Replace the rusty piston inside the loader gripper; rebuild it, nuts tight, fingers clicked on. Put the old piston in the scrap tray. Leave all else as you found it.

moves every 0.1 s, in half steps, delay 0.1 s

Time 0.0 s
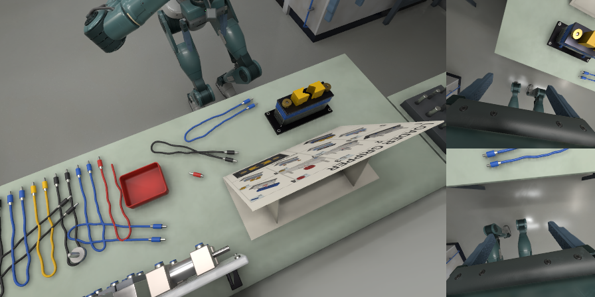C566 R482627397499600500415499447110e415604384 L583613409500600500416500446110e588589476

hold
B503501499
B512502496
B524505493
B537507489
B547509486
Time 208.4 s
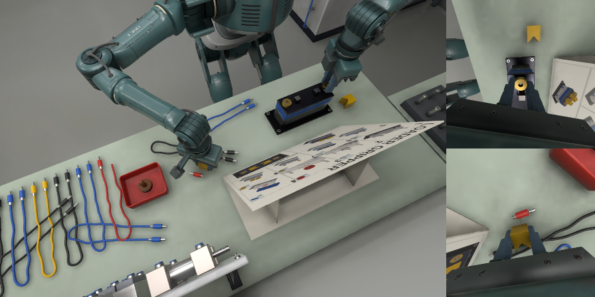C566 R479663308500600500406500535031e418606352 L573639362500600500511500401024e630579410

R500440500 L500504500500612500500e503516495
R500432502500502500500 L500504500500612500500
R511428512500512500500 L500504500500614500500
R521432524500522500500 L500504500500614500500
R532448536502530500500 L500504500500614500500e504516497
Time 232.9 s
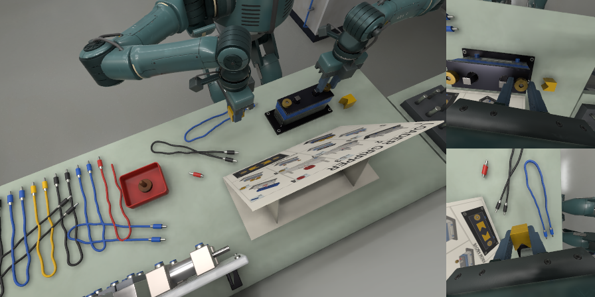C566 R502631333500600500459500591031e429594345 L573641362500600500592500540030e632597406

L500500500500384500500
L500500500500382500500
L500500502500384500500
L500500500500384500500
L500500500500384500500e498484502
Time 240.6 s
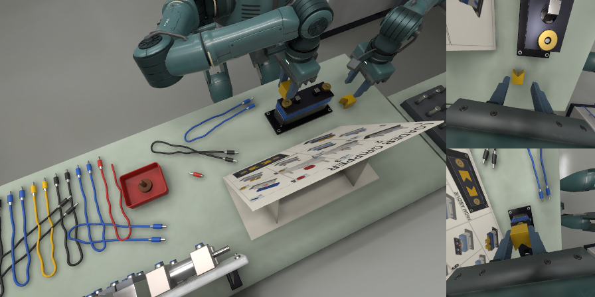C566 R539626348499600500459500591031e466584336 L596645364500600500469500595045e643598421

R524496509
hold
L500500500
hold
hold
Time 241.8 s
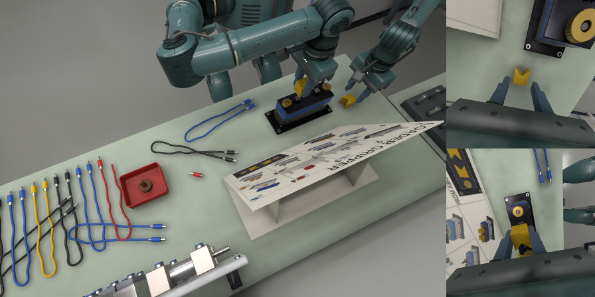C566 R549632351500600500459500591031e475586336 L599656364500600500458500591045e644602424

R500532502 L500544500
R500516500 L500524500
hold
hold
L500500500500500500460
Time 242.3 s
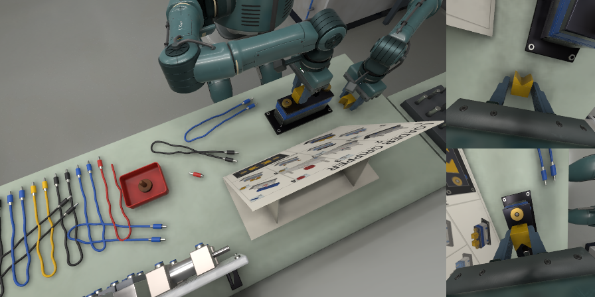C566 R549637351500600500459500591031e475588335 L599663364500600500458500591045e644605424

L500500500500500500460
L500500500500500500460
L500500500500500500464
hold
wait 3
R500510500
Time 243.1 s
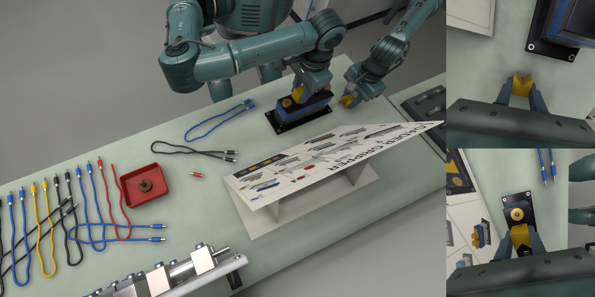C566 R549637351500600500459500591031e475588335 L599663364500600500458500591031e644605424

R500518500
R500522500
R500516500
R500508500
R500506500
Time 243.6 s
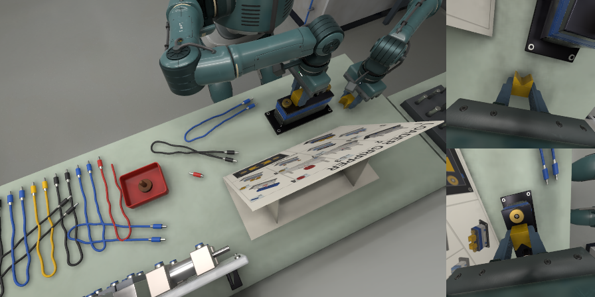C566 R549641351500600500459500591031e475590335 L599663364500600500458500591031e644605424

hold
hold
R500502500
R500498500
R500496500
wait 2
R500496500500500500514
hold
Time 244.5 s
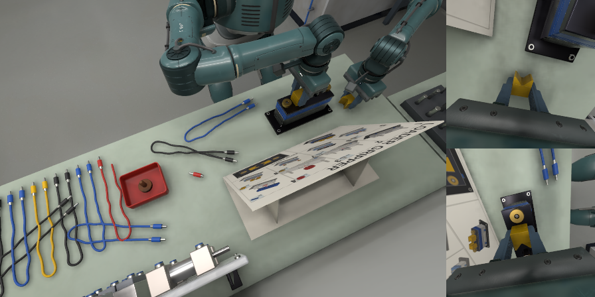C566 R549640351500600500459500591031e475590335 L599663364500600500458500591031e644605424

R500498500
hold
R500488500 L500490500
R500462500 L500470500
R484444499 L500448500
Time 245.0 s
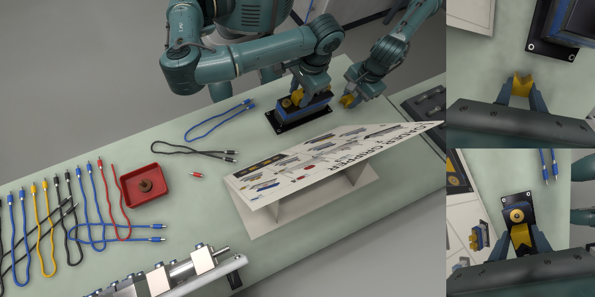C566 R549639351500600500459500591045e475589335 L599662364500600500458500591031e644605424

R457446499 L500436500
R426460497 L493426497
R405480497 L481416496e488458484
R395494496 L460418494e480454472
R393500496 L437428491
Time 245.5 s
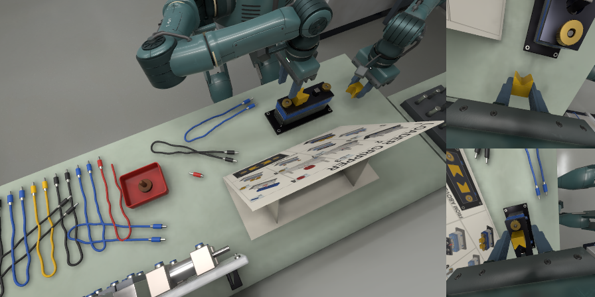C566 R536628351500600500459500591045e463585336 L598646364500600500458500591031e643598422

R391500494 L421440486
R393500496e392514533 L413448484
R401500496498500502500e400512538 L409456484
R418500497 L407462485
R444500497 L417468487500502500500
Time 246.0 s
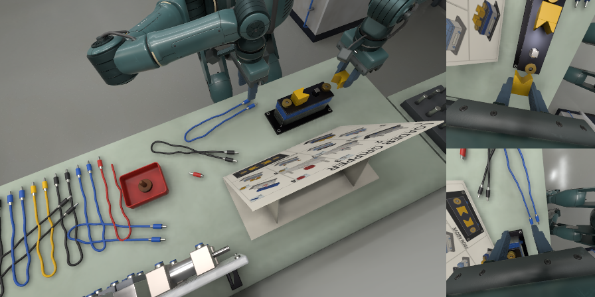C566 R508628350500600500459500591045e435589343 L578630360500600500458500591031e633588409

R475500499 L434474489
L460484494
L483494497
hold
R500500500
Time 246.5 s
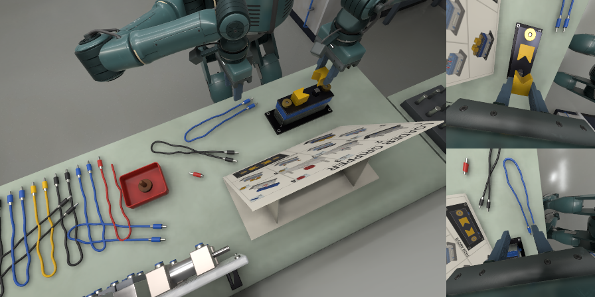C566 R501628349500600500459500591045e428591346 L564624358500600500459500591031e623584400

L500500500
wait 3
L502516500
L504532501
L506544501e509516502
L506544501
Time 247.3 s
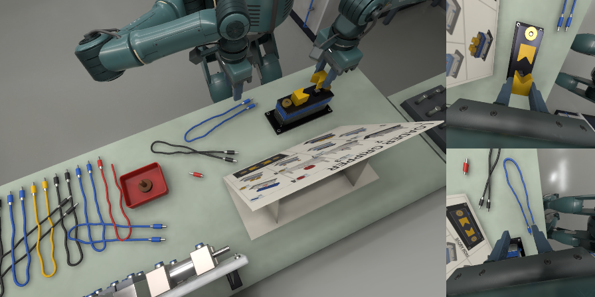C566 R501628349500600500459500591045e428591346 L564628358500600500459500591031e624586400

L504538501
L500530502
L498516500
L500506500
hold
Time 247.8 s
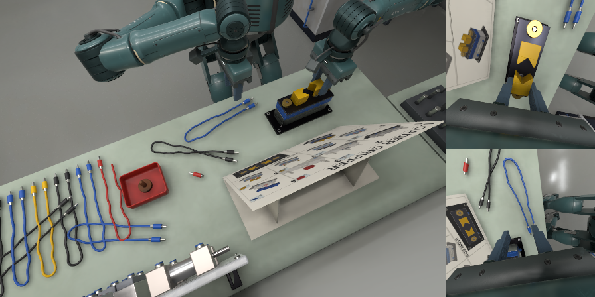C566 R501628349500600500459500591045e428591346 L565636358500600500459500591031e625589401

hold
L500508500
L500518500
L500522500
L500516500
L500510500
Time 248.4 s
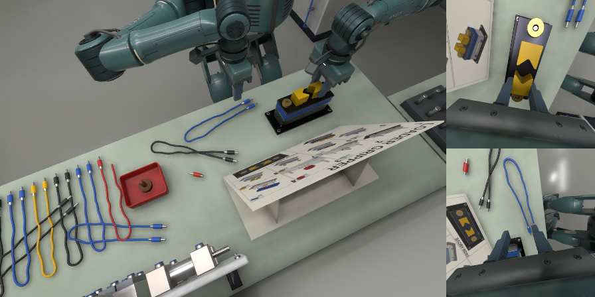C566 R501628349500600500459500591045e428591346 L565639358500600500459500591031e626591400

hold
hold
L500502500
L500498500
L500496500
hold
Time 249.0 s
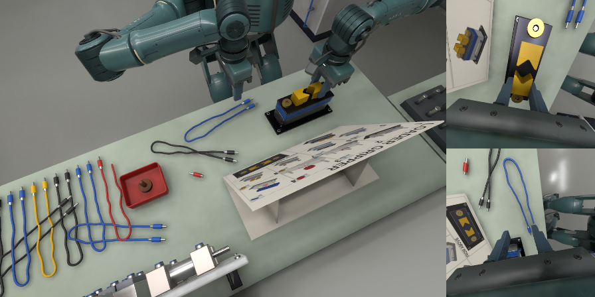C566 R501628349500600500459500591045e428591346 L565639358499600500459500591031e626591401

hold
L500496500502500498514
hold
hold
hold
L502490500
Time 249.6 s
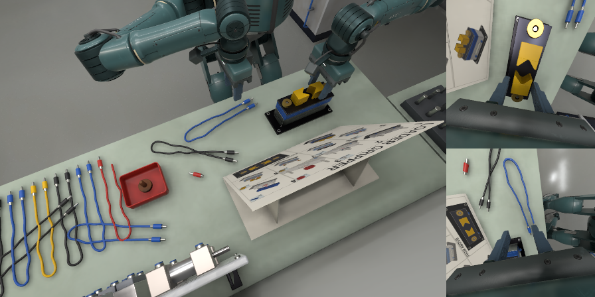C566 R501628349500600500459500591045e428591346 L565639358500600500459500591045e625591400

L500468500
L511452512
L529450531
L552462550e546482554
L567478568e560494571
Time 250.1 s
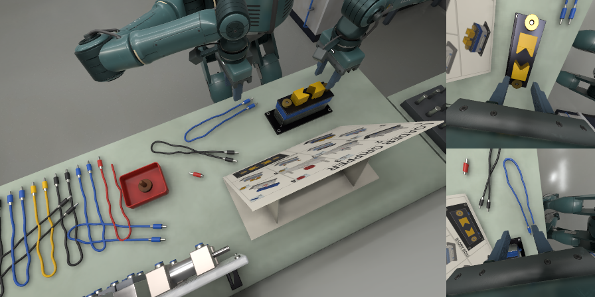C566 R501628349500600500459500591045e428591346 L568629362500600500459500591045e627587403

L573494576e564506582
L576500578e562512591
L575498576
L576498578
L568498571
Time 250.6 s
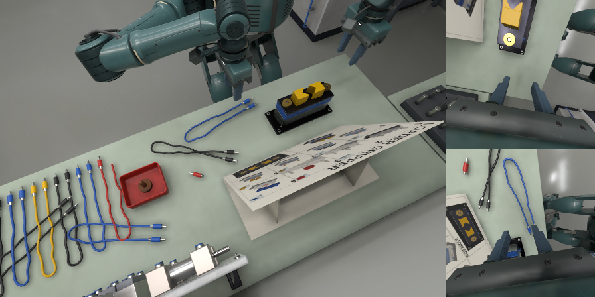C566 R501628349500600500459500591045e428591346 L587627381500600499459501591045e643588425

L558500559
L539500539
L518500519
hold
hold
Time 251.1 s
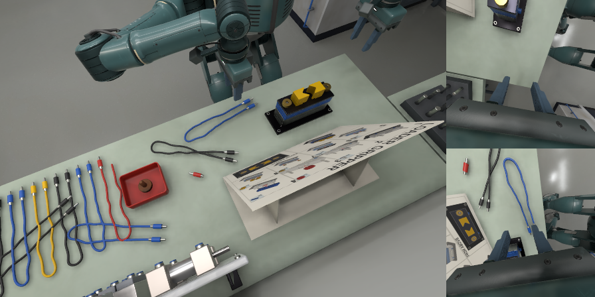C566 R501628349500600500459500591045e428591346 L598627392500600500459500591045e649592443

hold
hold
hold
hold
hold
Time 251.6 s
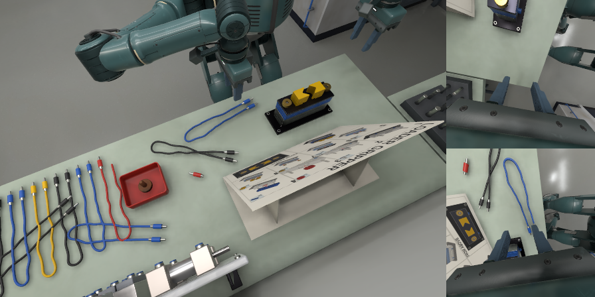C566 R501628349500600500459500591045e428591346 L598627392500600500459500591045e649592442

hold
hold
hold
hold
hold
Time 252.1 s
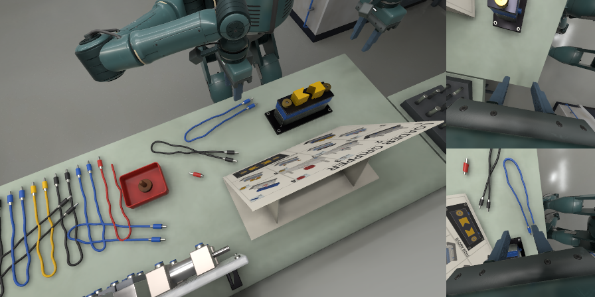C566 R501628349500600500459500591045e428591346 L598627392500600500459500591045e649592442

done
